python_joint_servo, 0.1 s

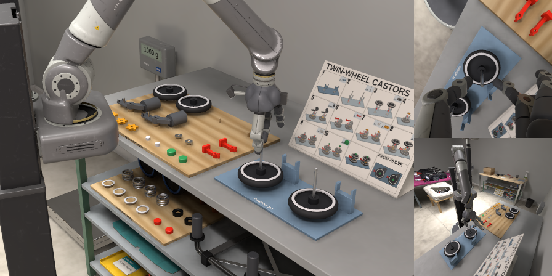R joints 15 27 5 110 -15 49 -75, 560 -94 148, 1 1 -100, 60 80 2, 44, tips 0 -35 176, 30 113 166, 0 32 178, -30 115 165. Torso joints 775. Base. Camera -78 -1482 907, 29 85 -44, 95 -32 0
arm.servo_j([0.264, 0.476, 0.083, 1.925, -0.256, 0.854, -1.311])
arm.gripper.move(0.044)
arm.move_thumb(0.000, -0.035, 0.176)
arm.move_index(0.030, 0.113, 0.166)
arm.move_middle(0.000, 0.032, 0.178)
arm.move_ring(-0.030, 0.115, 0.165)
torso.move(0.775)
base.move(0.000, 0.000, 0.000)

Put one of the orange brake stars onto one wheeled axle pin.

arm.servo_j([0.240, 0.405, 0.097, 1.947, -0.277, 0.923, -1.319])
arm.gripper.move(0.045)
arm.move_thumb(0.000, -0.036, 0.176)
arm.move_index(0.030, 0.123, 0.159)
arm.move_middle(0.000, 0.033, 0.178)
arm.move_ring(-0.030, 0.124, 0.158)
